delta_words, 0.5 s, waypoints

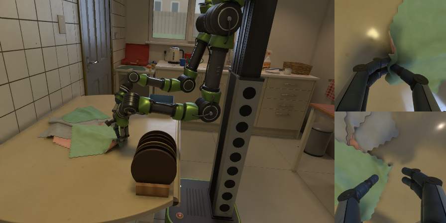R -237 489 1138, 0 100 0, 69 1 72, 50, tips 0 -34 146, 12 33 147, -12 33 147. L -202 514 905, -8 99 8, -68 -11 72, 0, tips 0 7 143, 12 -8 145, -12 -8 145. Base. Camera 1342, 2 36 93, 100 -6 0

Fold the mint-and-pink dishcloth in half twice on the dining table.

R right 1 down 4 near 4 ccw 2 open 1t500500500i500501500m500500500 L right 3 down 1 near 1 tipaway 0t500492497i500507497m500506497 B500500500
